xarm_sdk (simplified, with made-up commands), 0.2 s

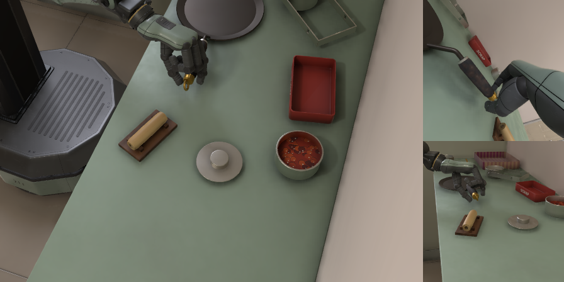R 659 -183 50, 38 -39 -84, 92 10 37, 20, tips 20 29 148, 20 83 150, 8 52 90, -13 48 80. Camera 1009 -949 1122, -19 49 -85, 93 36 0
arm.set_servo_cartesian([658.8, -183.1, 50.1, 155.9, 23.4, 85.8])
arm.set_gripper_position(144)
arm.move_thumb(19.7, 29.2, 148.3)
arm.move_index(20.1, 83.4, 149.9)
arm.move_middle(8.2, 52.2, 89.5)
arm.move_ring(-13.3, 48.2, 79.9)

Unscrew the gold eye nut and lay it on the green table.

arm.set_servo_cartesian([659.7, -181.9, 50.0, 169.4, 24.9, 90.9])
arm.set_gripper_position(141)
arm.move_thumb(19.7, 29.3, 148.3)
arm.move_index(20.0, 83.6, 149.5)
arm.move_middle(8.1, 52.1, 89.1)
arm.move_ring(-13.3, 48.5, 79.4)
